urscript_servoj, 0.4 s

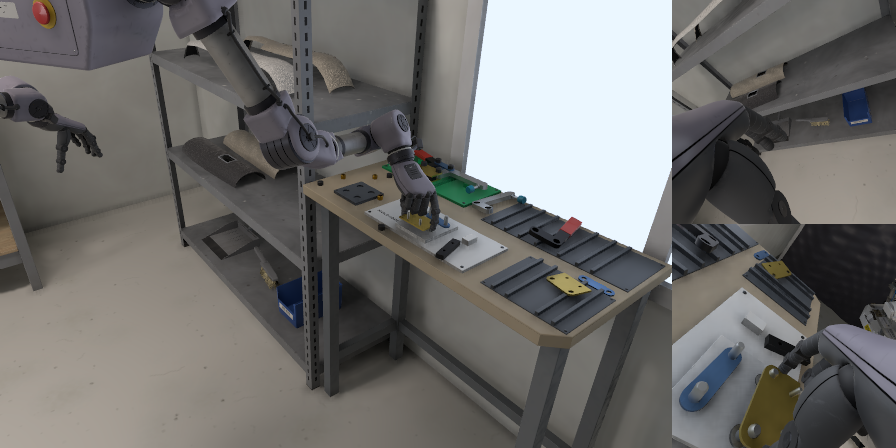R joints 11 23 67 -11 -98 114, 368 -563 37, -5 0 -100, -55 -83 2, 52, tips 14 0 124, 25 91 126, 5 45 63, -12 43 56, -28 40 51. L joints -59 14 139 -2 -44 16, 180 300 116, 0 0 -100, -100 0 0, 96, tips 15 12 123, 26 -105 124, 5 -106 125, -16 -106 122, -40 -102 103. Torso joints 629. Base. Camera -698 -819 628, 80 35 -49, 40 -92 0
servoj([0.1948, 0.4021, 1.1637, -0.1898, -1.7137, 1.9962]) # right
rq_move(116) # right
set_thumb([0.014, 0.000, 0.124]) # right
set_index([0.025, 0.091, 0.126]) # right
set_middle([0.005, 0.045, 0.063]) # right
set_ring([-0.012, 0.043, 0.056]) # right
set_little([-0.028, 0.040, 0.051]) # right
servoj([-1.0337, 0.2447, 2.4341, -0.0400, -0.7606, 0.2730]) # left
rq_move(0) # left
set_thumb([0.015, 0.012, 0.123]) # left
set_index([0.026, -0.105, 0.124]) # left
set_middle([0.005, -0.106, 0.125]) # left
set_ring([-0.016, -0.106, 0.122]) # left
set_little([-0.040, -0.102, 0.103]) # left
set_torso([0.629])
set_base([0.000, 0.000, 0.0000])

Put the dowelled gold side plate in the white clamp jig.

servoj([0.2036, 0.3918, 1.1204, -0.1997, -1.6791, 2.0050]) # right
rq_move(156) # right
set_thumb([0.017, 0.023, 0.124]) # right
set_index([0.023, 0.069, 0.125]) # right
set_little([-0.027, 0.040, 0.051]) # right
